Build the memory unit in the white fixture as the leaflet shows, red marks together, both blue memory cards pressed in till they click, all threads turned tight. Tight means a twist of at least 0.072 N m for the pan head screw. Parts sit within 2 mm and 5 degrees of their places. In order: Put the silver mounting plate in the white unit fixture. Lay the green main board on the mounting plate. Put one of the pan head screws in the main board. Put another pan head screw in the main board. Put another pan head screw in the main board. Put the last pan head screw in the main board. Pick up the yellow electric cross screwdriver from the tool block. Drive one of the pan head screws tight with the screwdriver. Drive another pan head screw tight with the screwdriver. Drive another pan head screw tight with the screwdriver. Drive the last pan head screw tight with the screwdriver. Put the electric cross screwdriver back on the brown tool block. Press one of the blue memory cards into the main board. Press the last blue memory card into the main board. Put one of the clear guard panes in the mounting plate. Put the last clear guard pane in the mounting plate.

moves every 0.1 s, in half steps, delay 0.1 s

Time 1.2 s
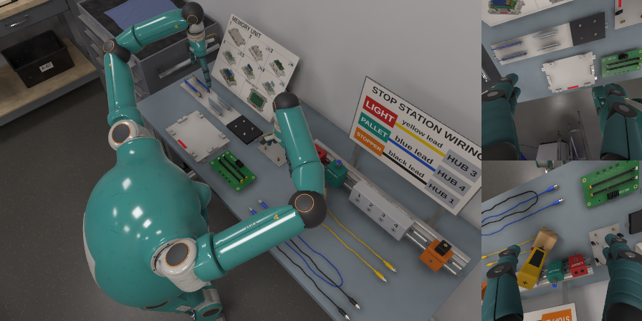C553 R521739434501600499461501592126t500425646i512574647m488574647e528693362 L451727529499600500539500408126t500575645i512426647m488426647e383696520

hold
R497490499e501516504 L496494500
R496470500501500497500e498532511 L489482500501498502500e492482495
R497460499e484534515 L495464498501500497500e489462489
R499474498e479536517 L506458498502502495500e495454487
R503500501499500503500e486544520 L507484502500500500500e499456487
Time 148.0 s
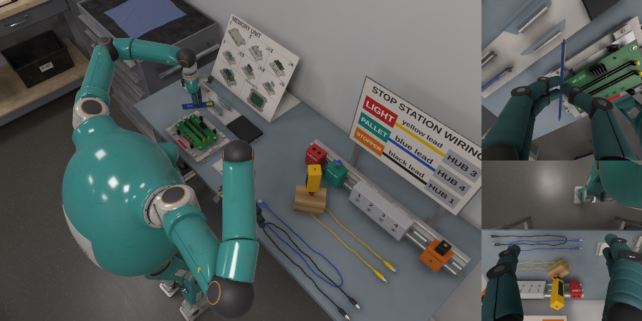C553 R489726382501600500432501574126t500425646i512574647m488574647e484686311 L441774532503600502499502400000t500507644i512492646m488493647e365710544

L502500450502562499500
L501500448502562499500t500474484i500523488m500525486
L501500448503562501500
L502500450503562501500
L503500452501558502500
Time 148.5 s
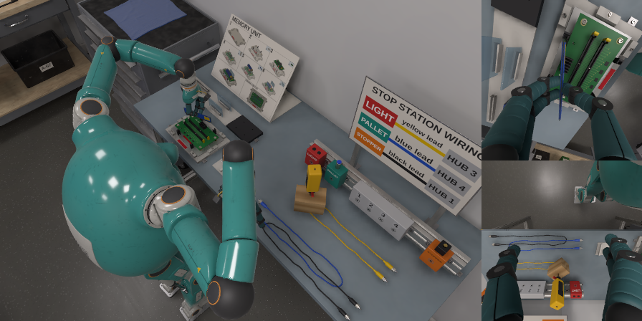C553 R489726382501600500432501574126t500425646i512574647m488574647e484686311 L441774518504600502444504417000t500507644i512493646m488493646e369710544

L503506463501546502500
L500518478501526502500
L499522492500510500500
L501514497500504500500
L500506500
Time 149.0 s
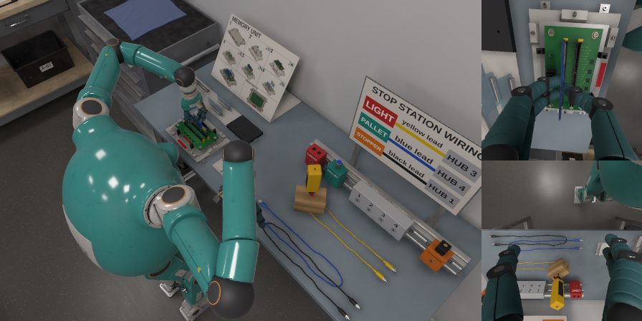C553 R489726382501600500432501574126t500425646i512574647m488574647e485686311 L442777512504600502423504437000t500507644i512493646m488493646e372713544

L500502500
hold
hold
L500500500503500497500
L497502499505500496500
L497504499505500496500
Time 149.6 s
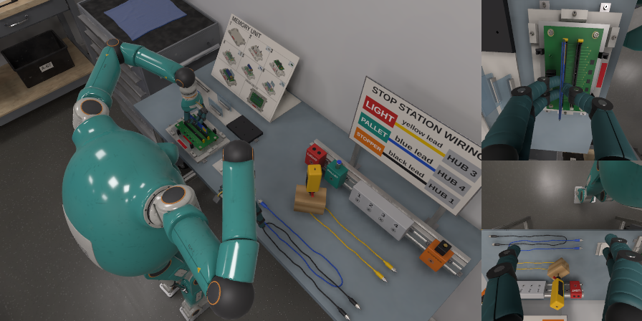C553 R489726382501600500432501574126t500425646i512574647m488574647e484686311 L442777512505600503422505437000t500507644i512493646m488493646e372713544

L498506501
L500506500
L500508500
L500510500
L500510500
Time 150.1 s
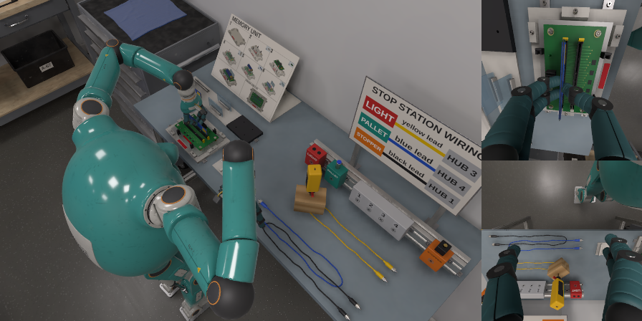C553 R489726382501600500432501574126t500425646i512574647m488574647e484686311 L441779512506600505422508437000t500507644i512493646m488493646e372714544

L500510500
L500510500
L500508500
hold
hold
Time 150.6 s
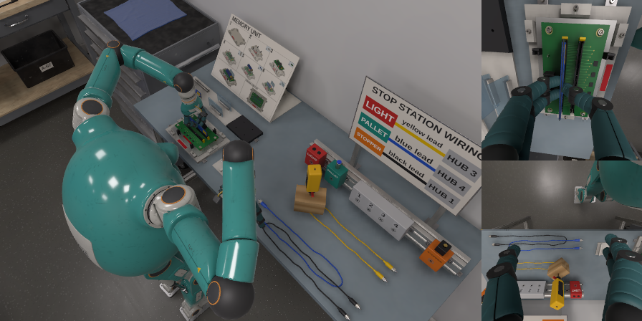C553 R489726382501600500432501574126t500425646i512574647m488574647e484686311 L441782512506600505422508437000t500507644i512493646m488493646e372715544

L500500500
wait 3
L500504500
L500510500
L500514500
L500514500
L500516500
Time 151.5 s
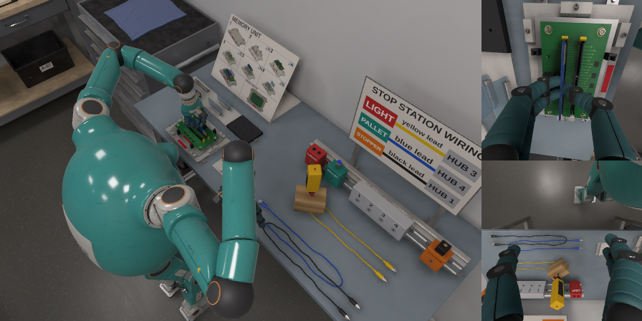C553 R489726382501600500432501574126t500425646i512574647m488574647e484686310 L441783512507600505422508437000t500507644i512493646m488493646e372716544

L500516500
hold
Lt500473482i500522488m500523487
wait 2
L501502502t500476486i500519491m500520490
L500502500t500490496i500508497m500509497
Lt500501500i500499500m500499500
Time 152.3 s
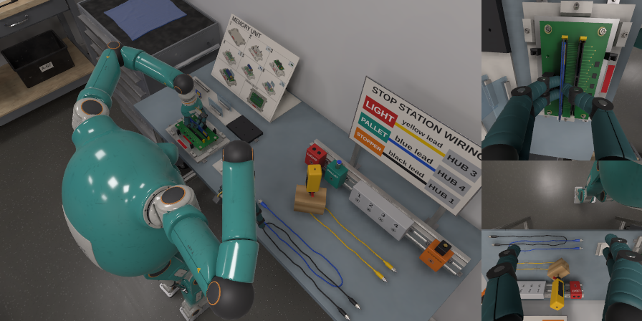C553 R489726382500600499432501574126t500425646i512574647m488574647e485686311 L441783512506600505422508437000t500507644i512493646m488493646e372716544

L500500500t500502500i500498500m500498500
L500484500t500502500i500497500m500497500
L501468504500496500500t500503500i500497500m500497500
L498468518499478498500t500508500i500493500m500492500
L495482532497456499500t500508500
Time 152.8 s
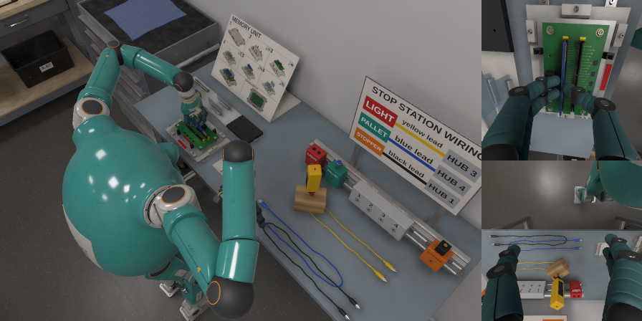C553 R489726382501600500432501574126t500425646i512574647m488574647e484686310 L442780512506600505423508437004t500511645i512489646m488489647e372714544

L493492542495444498500t500506501i500495500
L491498544493440498500
L491502544493440498500
L491502544496440500500
L494500545497440499500
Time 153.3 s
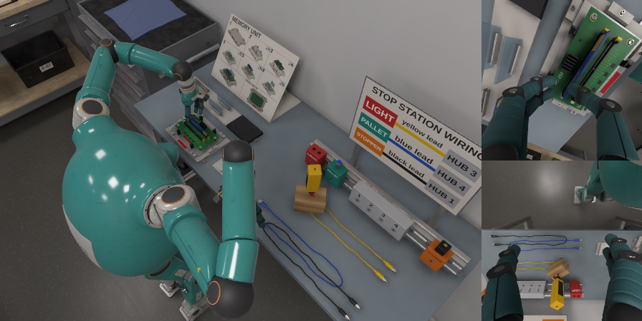C553 R489726382501600500432501574126t500425646i512574647m488574647e484686310 L440777522505600503462505408019t500519646i512483646m488482647e365713544

L494500545497440497500
L492500546495440498500
L491500544496440500500e487492499
L491500544496440500500
L494500545497440499500
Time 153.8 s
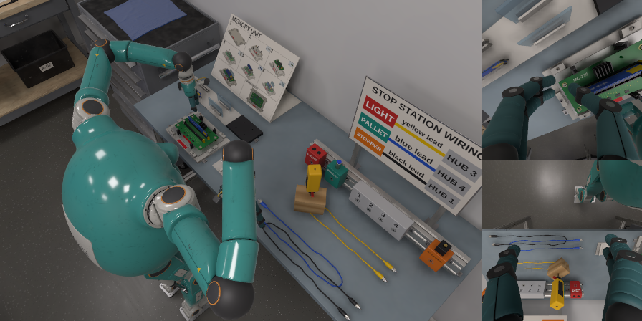C553 R489726382501600500432501574126t500425646i512574647m488574647e484686310 L438777534504600502518501402019t500519646i512483646m488482647e361712544

L492502546497440499500
L491500544496440500500
L491500544496438500500
L491500544498440501500
L491500544498440501500
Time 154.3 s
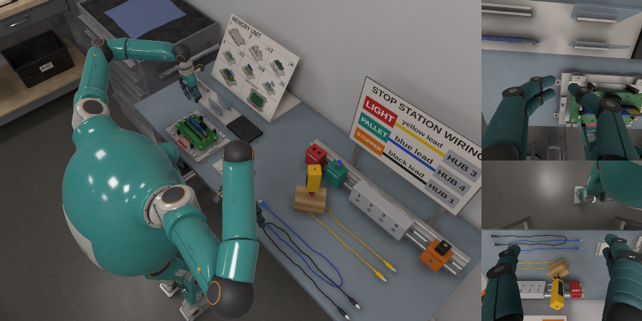C553 R489726382501600500432501574126t500425646i512574647m488574647e484686310 L436777546504600501568498427019t500519646i512483646m488482647e359712544

L493500543498440501500
L494500545498440501500
L494500545498440501500
L491500544498440501500
L491500544498440501500e504494500
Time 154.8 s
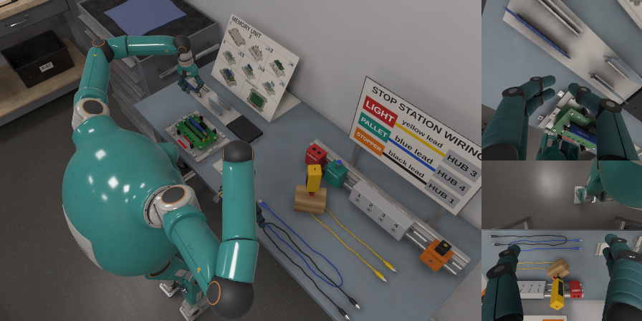C553 R489726382501600500432501574126t500425646i512574647m488574647e484686310 L434777559502600500597498475019t500519646i512483646m488482647e359712544

L491500544498438501500
L494500545498438501500
L493500543498440501500
L493502543500442500500
L493512542500444500500
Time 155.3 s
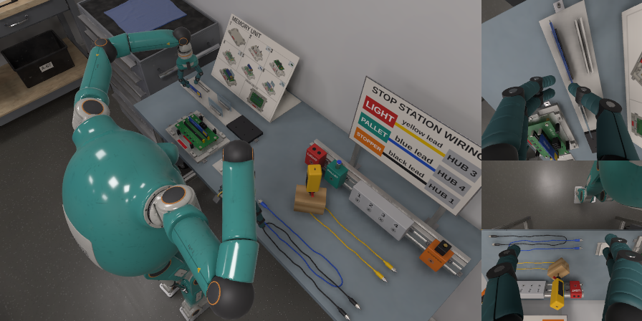C553 R489726382501600500432501574126t500425646i512574647m488574647e484686311 L432777569501600499596499527019t500519646i512483646m488482647e362712544

L493524537501450502500
L496532523501470502500
L499532509500488500500
L499520503
L500508500
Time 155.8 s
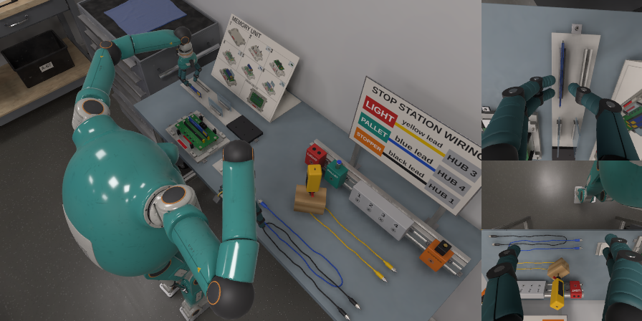C553 R489726382501600500432501574126t500425646i512574647m488574647e484686311 L431783578500600499578501563019t500519646i512483646m488482647e365716544

L500504500
hold
hold
hold
L499512498
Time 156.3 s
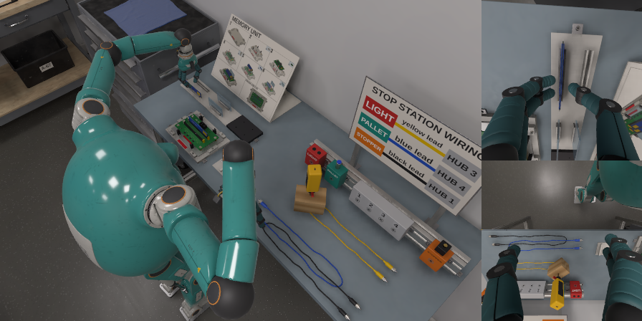C553 R489726382501600500432501574126t500425646i512574647m488574647e484686311 L431785578500600499578500563019t500519646i512483646m488482647e365716544

L499524498
L500528500
L501522502
L500514500
L500508500
